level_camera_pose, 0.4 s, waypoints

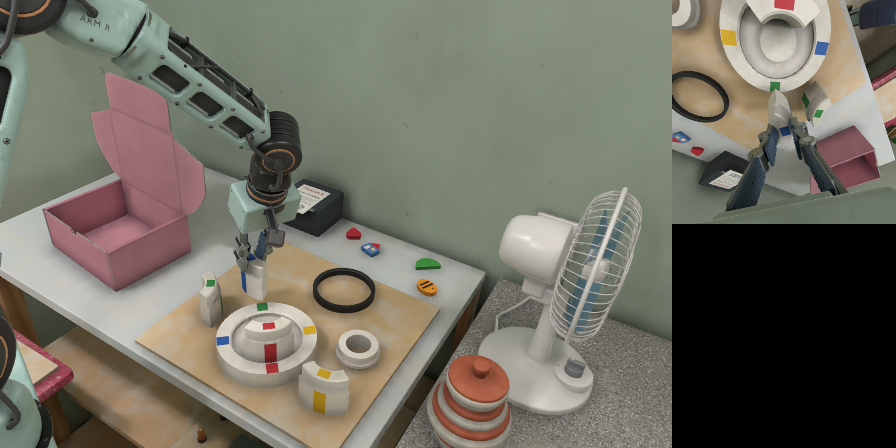R -123 575 779, -20 93 31, -84 0 -54, 23. Camera 711, 2 54 84, 100 -5 0
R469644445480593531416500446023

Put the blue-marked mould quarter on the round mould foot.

R467644423490593535403499475001
